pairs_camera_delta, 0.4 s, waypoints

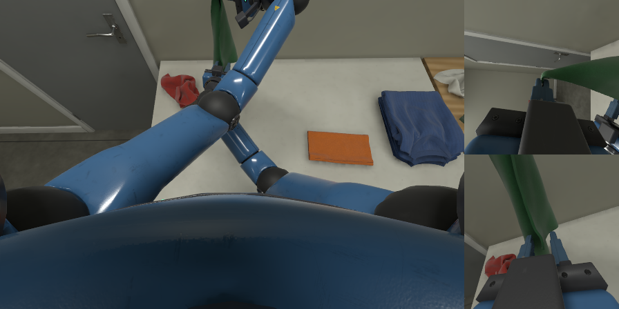R -36 -334 781, 16 -76 63, 99 16 -6, 34. L -44 -452 561, -83 -39 40, 20 46 87, 2. Base. Head 0 69. Camera 1700, 0 -36 -93

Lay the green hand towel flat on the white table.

R: position x=+0 y=+0 z=+0 grip=-12 | L: position x=+0 y=+0 z=+0 rotation rx=+0.1 ry=+0.0 rz=+0.0 grip=-2 | base forward=+0 left=+0 turn_left=+0.0
